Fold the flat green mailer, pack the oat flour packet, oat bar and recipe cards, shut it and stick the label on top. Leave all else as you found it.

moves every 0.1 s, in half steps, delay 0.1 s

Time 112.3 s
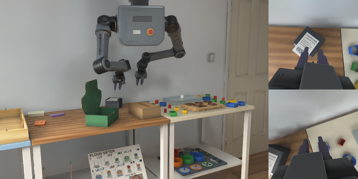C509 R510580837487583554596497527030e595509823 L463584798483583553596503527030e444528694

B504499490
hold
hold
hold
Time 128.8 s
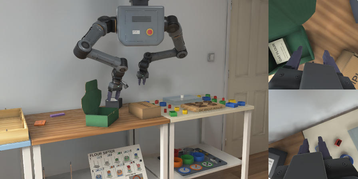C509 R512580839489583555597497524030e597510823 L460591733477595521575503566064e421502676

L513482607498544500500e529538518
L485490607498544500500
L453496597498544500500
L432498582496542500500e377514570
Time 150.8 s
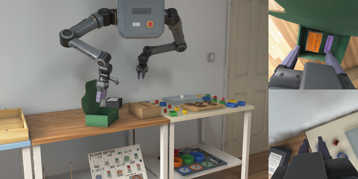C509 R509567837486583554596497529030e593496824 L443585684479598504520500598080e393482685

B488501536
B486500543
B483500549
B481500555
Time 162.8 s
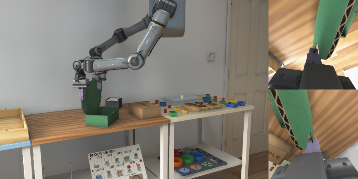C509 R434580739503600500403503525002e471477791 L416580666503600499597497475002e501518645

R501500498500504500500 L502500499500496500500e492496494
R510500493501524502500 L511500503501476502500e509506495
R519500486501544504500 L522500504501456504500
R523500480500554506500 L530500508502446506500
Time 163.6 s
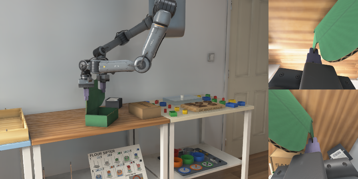C509 R442580735495600502439495579002e476483794 L424580666495600501591505540002e513524644

R517504472497554509500 L527504515508446506500
R515504473495554510500 L526504515509446508500
R514504471493554512500 L526504517509446508500
R515506473493554512500 L526504517511448509500
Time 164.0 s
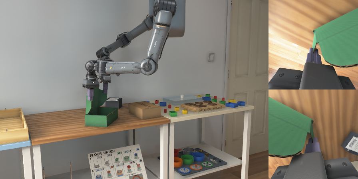C509 R445581730488599503476494597002e478487793 L430581669488599503566506575002e522527643

R513506473494554514500 L524506516511448509500
R515508473493552519500 L524508516514450512500
R517512474492550523500e516528491 L527512515518450518500
R519516473494546527500e524536491 L529516512519452521500
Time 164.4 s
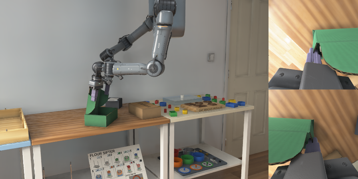C509 R448583725476597506512497599002e481493791 L434583672477597506537503593002e534529642

R520520477495540531500e541552492 L530520510520458525500
R526530482499524540500e546548501 L530528503519476534500
R531536486508508546500e518520499 L532536497515492543500
R533540490510502547500e480492475 L531538493513498548500
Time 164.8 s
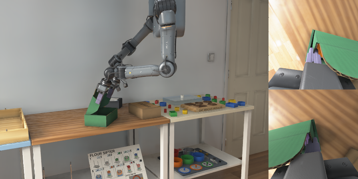C509 R453589721451586513530503595002e488502789 L441589672452587513519496598002e554529644

R527540492512500547500e457482442 L525538492512500547500
R522544497512498547500e462492409 L519542494511502549500
R518550499513498550500 L519548494511500551500
R510532499508498535500 L513532496508500533500
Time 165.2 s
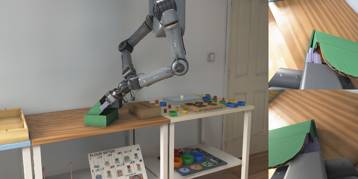C509 R459599720424561520529505596002e481501771 L445599671423561519520495598002e567526641

R496494501499500496500 L499494498498500494500
R485468505492500467500 L483466505492500465500
R479460506488500460500 L479456506490498459500
R485466505490500466520 L487464504492498467520
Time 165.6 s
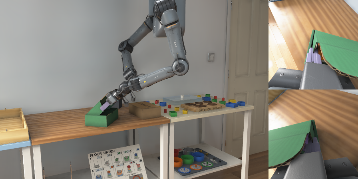C509 R456593721437576517530504595002e484500783 L444593672437576516520495598002e564527642

R492482502495500483500 L494480502497498484500
hold
R499498498
R498498501
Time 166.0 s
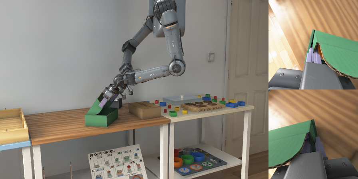C509 R456592721440579515530504595022e487502789 L443592671441579515519495598016e562528644

hold
L500500500500500500500
hold
hold
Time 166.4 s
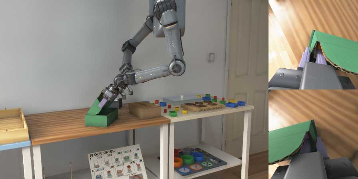C509 R456592721440579515530504595022e487502789 L443592672440579515519495598022e562528644

hold
R525468501 L521468487
R547440509500500500540 L537440470500500500540
R542444542499500498540 L519452446500500500540
R519458571499500498540 L482474434500502500540
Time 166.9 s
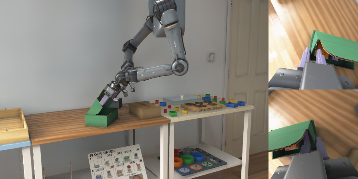C509 R462584723440579515530504595022e491500797 L448584667441579515519495598022e568526640

R492462563501498496540 L470492463498508499540
R477466536500498492540 L478506496496516499540
R474466525499498490540 L483512512496520499540
R472464525499498490533 L481512514498520499540
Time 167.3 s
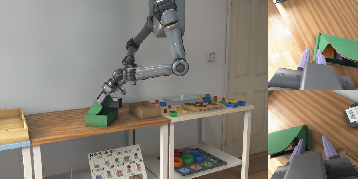C509 R460574735445582514529503596066e502500810 L442583661443580519529498596030e562528638

R471464523500498492500 L484510515497522497540
R470464517500498492500e596556492 L489508512495526497500
R467464514498498492500e601566467 L490506507493526498500
R469464516498498492500e593568443 L492506507493526498500
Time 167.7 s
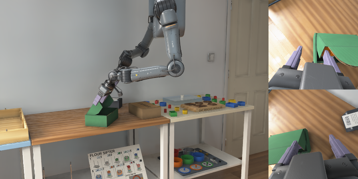C509 R454568739450586512527502596094e524512808 L439585664448581526544500590070e555529636

R466464512500498494500e573560424 L490506509495530497500
R465472479500500494500e527546415 L484512509493544496500
R462480436501502496500e473532416 L480516508490556495500
R458486404501500498500e435518423 L478518503488562493500
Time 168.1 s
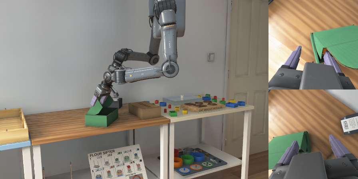C509 R446561734456589511526501597094e531524790 L436588666461585536572504569070e542530633

R465494390501500498500e423506425 L482520497488562493500
R469498384499500498500e422496423 L484524490488562493500
R470500381499500498500 L485528486486564494500
R471500383499498496500 L486530488486564494500
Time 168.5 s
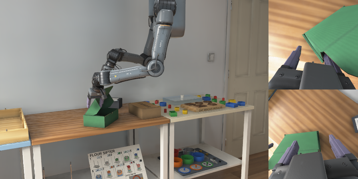C509 R439561709458590512526500597094e514523773 L433593665484590541596505527070e519525627

R471498392 L490532495488562493500
R484498434 L498540515488562493500
R496500480 L503546530488558495500
R501502504 L506532525493536498500
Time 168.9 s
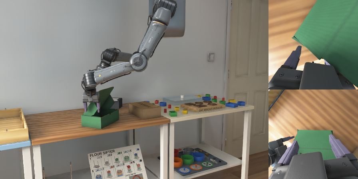C509 R435560694459590511525500597094e506521761 L431601667506594535598501480071e498516627

L505512511498512499500
L504504501
hold
hold
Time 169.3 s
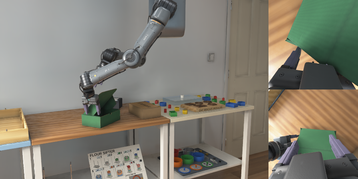C509 R435560694459590511525500597094e506521762 L432603668509594533597500475070e496514628

hold
L495506497500514500500
L489512491500530500500
L482514489501534502500
L484514488499530502500
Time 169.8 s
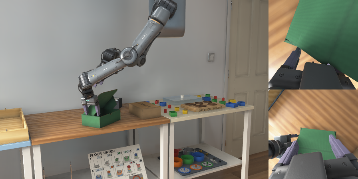C509 R435560694459590511525500597094e506521762 L430605667514594532591500459070e487508631

L491510490498518501500
L497508497e486488510
L504512499500502500500e501502504
L510514497500500500500
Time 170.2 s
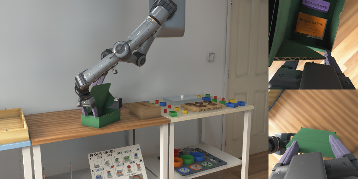C509 R435560694459590511525500597094e506521762 L429607666517594530587500451070e482503633

L516514497500494500500
L525514499498488501500
L536514502498482501500
L539512505501480502500
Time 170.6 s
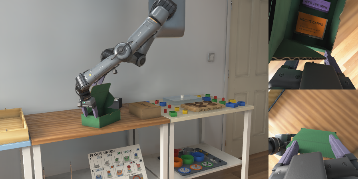C509 R435560694459590511525500597094e506521762 L431607665516594530590499456070e489509630

L539512505501480502500
L540512507501480502500
L536512508501480502500
L529512506501484502500
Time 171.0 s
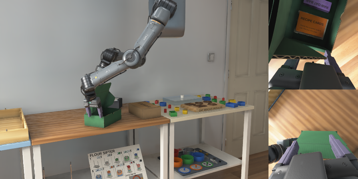C509 R435560694459590511525500597094e506521762 L437607666511594533595499470070e501517626

L521512506
hold
hold
hold
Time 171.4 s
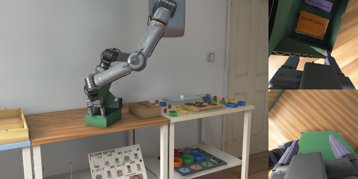C509 R435560694459590511525500597094e506521762 L439607666509594533597500475070e503519626

R515504500500508500500 L505506503
R524504497500514500500 L500498500
R528504496499516498500 L496496501501512502500
R524504497499516498500 L492496502501526502500
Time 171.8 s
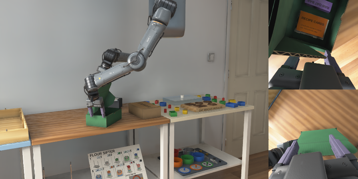C509 R439561693460591514533500594094e507522761 L439606666510594533596500471070e501518626

R512502498500510500500 L490498503500520500500
R510504497 L498506501
R532520488498500494500 L508516498
R560540476497500489500 L513522496
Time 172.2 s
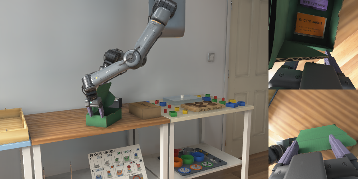C509 R445564691464592515537500593094e509522760 L438607667513594533593500463070e498515627

R570554470494500487500 L513522496
R567560473493500485500
R560568478495500485500
R554574479493500485500
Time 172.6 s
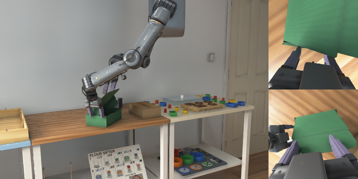C509 R457576686472595511537500593094e516525758 L438607667513593534593500463070e497515627

R545578484493500483500
R542582485493500485500
R536578487495500489500
R534574490498500492500
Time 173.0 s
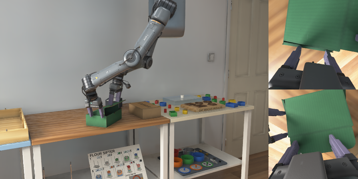C509 R465593683482598507538500593094e519526756 L438607667513593534593500463070e497515627

R532566488e489496493
R528560489e486494494
R523550493e491496492
R520544496e495498491
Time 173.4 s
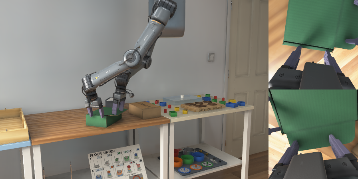C509 R471607681483598507538500593094e517525754 L438607667513593534593500463070e497515627

R520542496e497498489
R525544494
R529548493
R525542494
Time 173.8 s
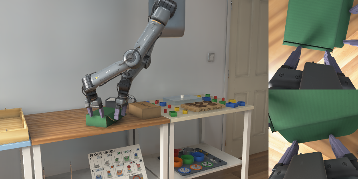C509 R475616679483598506537501593094e516525751 L438607667513593534593500463070e497515627

R516524499
hold
hold
hold
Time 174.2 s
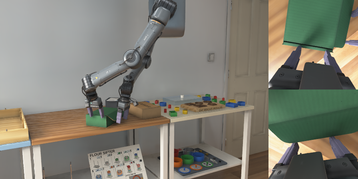C509 R477618679483598507537500593094e517525750 L438607667513593534593500463070e497515627

R496484501
R490470503
R483464505500502500500
R480466508
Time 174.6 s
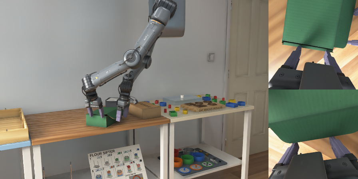C509 R475612679484599507537500593094e517525752 L438607667513593534593500463070e497515627

R476468509499502498500
R472470511499502496500
R467474514497502497500
R465478515496502495500
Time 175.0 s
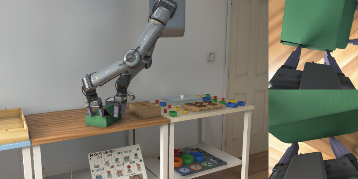C509 R470607681487599505537500593094e518526753 L438607667513593534593500463070e497515627

R463482515497502490500
R463488515496502487500
R463494515493502485500
R467498514494502487500
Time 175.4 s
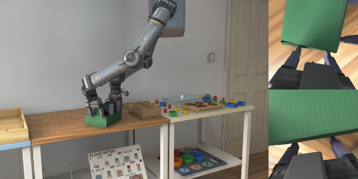C509 R462605684498600501537500593094e518525750 L438607667513593534593500463070e497515627

R480504510498502492500
R491510505
R499516502500500500500e485494500
R501516502
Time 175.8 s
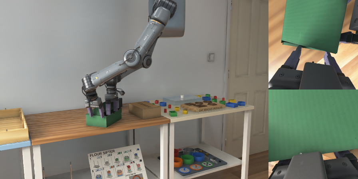C509 R460606685500600500537500593094e516524748 L438607667513593534593500463070e497515627

hold
hold
R501514504 L504504499
L492484502
L471454509496500501500
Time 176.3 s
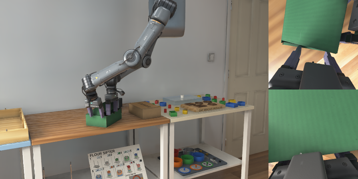C509 R460606685500600500537500593094e515524748 L438607667514593533593500463070e497515627

L448428516
L444420515
L449424519
L467442535
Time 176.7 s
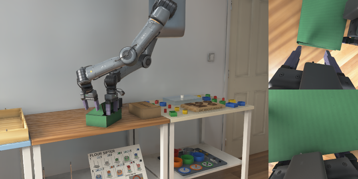C509 R460606685500600500537500593094e515524748 L428591670513594532593500463070e488508630

L487462548
L508490554
L516514552
L514534533
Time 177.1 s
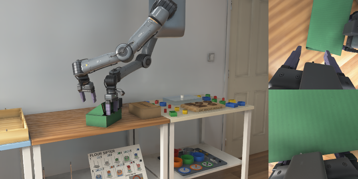C509 R460606685500600500537500593094e515524748 L426586680513594532593500463070e486507636

L505544511
L500548500
L498544499
R501504504 L499528498
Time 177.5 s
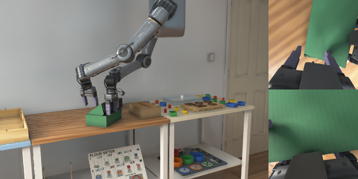C509 R460606685500600500537500593094e515524748 L427595683514594532593499463071e485506638

R503494503
R518486497500500500500 L500504500
R532482488 L500504500
R543484483 L504518499
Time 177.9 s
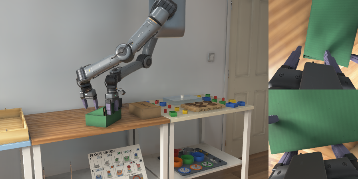C509 R463604684500600500537500593094e519525749 L427597683513594532593499463070e486507638

R543486483 L509532495
R528492489 L511540495
L509538495
L506522498
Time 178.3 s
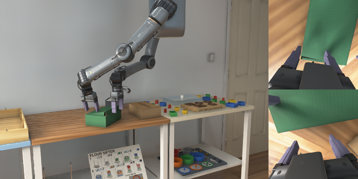C509 R470602682500600500537500593094e523526749 L429604682513594532593499463070e485506639

L502508499
hold
hold
R498468515504500499472 L502464501e523520485
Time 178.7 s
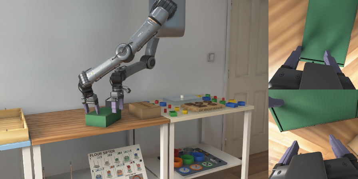C509 R470601682500600501537500593094e523526749 L429604682513594532593499463070e486507639

R494438535510498497500 L506424500498500501460
R488452564515496495500 L516414497485500507460
R482478591523496493500 L529422498472498511460
R479492611529496491500 L526458517462498513500
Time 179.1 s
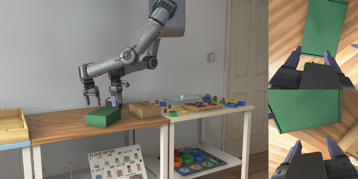C509 R468592695503599511535488593066e527528750 L433588682508597521593500464068e495514636

R476492616529494491500 L510500539459498517460
R473490619529494491500 L501512537470498511460
R476490620529494491500e485498526 L501506516487500504471
R474490614529494491500e479498527
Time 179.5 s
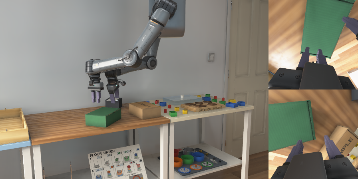C509 R462590721509594532530467590066e526528756 L434589688500600500594500465011e496515641

R473492617531494493500e475496535
R473494619531496493500
R471494617529496491500
R470494616529494491500
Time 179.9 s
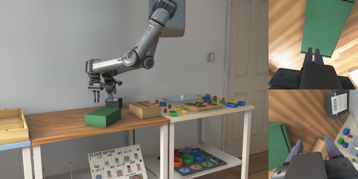C509 R455589750513582555523443579066e520526764 L434588688500600500593500464010e496515641

R470494616529494491500
R472496615529494491500
R471500613529494491500
R480524600529494491500
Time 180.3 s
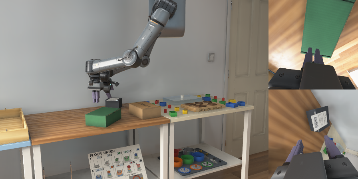C509 R450588773515569571516428567066e511522775 L434588688500600500593500464010e496515641

R491552582529496491500
R500544554519496494500
R501516523508498500500
R501504504
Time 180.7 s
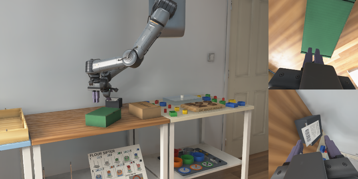C509 R449596785516557581511418556066e502517778 L434588688500600500593500464010e496515641

hold
hold
hold
hold
hold
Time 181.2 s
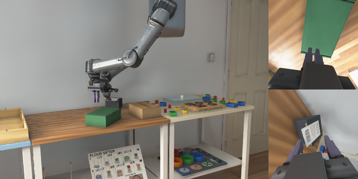C509 R449596785516557581511418556066e502517777 L434588688500600500593500464010e496515641

hold
R505516515
R507532531
R507530538 L501500502
R505522530e491492505
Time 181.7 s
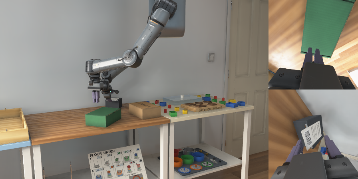C509 R450601791516557581511418556066e501516779 L434588688500600500593500464010e496515641

R505514517
hold
hold
R500500500500500500460
R498500501500500500460
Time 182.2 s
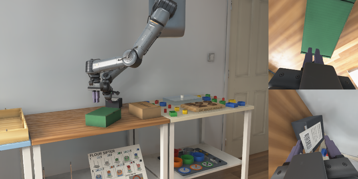C509 R450603793516557581511418556066e500515779 L434588688500600500593500464010e496515641

R500500500500500500460
hold
R500500500500500500460
R500500500500500500460
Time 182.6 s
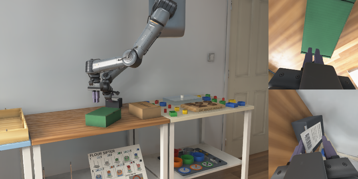C509 R450603793516557581511418556038e500515779 L434588688500600500593500464010e496515641

R500500500500500500469
R500500500
hold
hold
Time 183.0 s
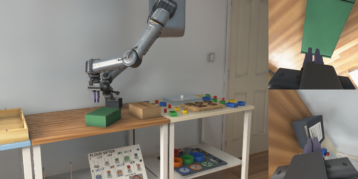C509 R450603792516557580511418556000e500515779 L434588688500600500593500464010e496515641

hold
hold
hold
hold
